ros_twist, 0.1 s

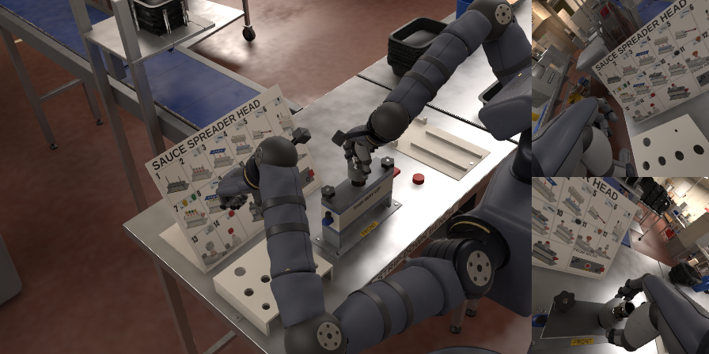R 401 63 189, 0 1 -100, 87 -49 0, 44, tips 15 17 124, 24 76 126, 6 75 125, -10 43 56, -22 42 51. L 461 364 248, 0 0 -100, -100 -9 0, 29, tips 16 -16 107, 16 -78 108, 6 -43 74, -10 -40 66, -22 -39 60. Base. Camera -195 908 1070, 55 -51 -66, -73 -68 -9

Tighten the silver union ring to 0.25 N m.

right_twist: {linear: {x: -0.004, y: -0.001, z: -0.005}, angular: {x: 0.03, y: -0.01, z: -2.10}}
right_gripper: {position: 0.029}
right_thumb: {thumb_x: 0.000, thumb_y: 0.000, thumb_z: 0.000}
right_index: {index_x: 0.000, index_y: 0.000, index_z: 0.000}
right_middle: {middle_x: 0.000, middle_y: 0.000, middle_z: 0.000}
right_ring: {ring_x: 0.000, ring_y: 0.000, ring_z: 0.000}
right_little: {little_x: 0.000, little_y: 0.000, little_z: 0.000}
left_twist: {linear: {x: 0.000, y: 0.000, z: 0.000}, angular: {x: 0.00, y: 0.00, z: 0.00}}
left_gripper: {position: 0.030}
left_thumb: {thumb_x: 0.000, thumb_y: 0.000, thumb_z: 0.000}
left_index: {index_x: 0.000, index_y: 0.000, index_z: 0.000}
left_middle: {middle_x: 0.000, middle_y: 0.000, middle_z: 0.000}
left_ring: {ring_x: 0.000, ring_y: 0.000, ring_z: 0.000}
left_little: {little_x: 0.000, little_y: 0.000, little_z: 0.000}
cmd_vel: {linear: {x: 0.000, y: 0.000}, angular: {z: 0.00}}
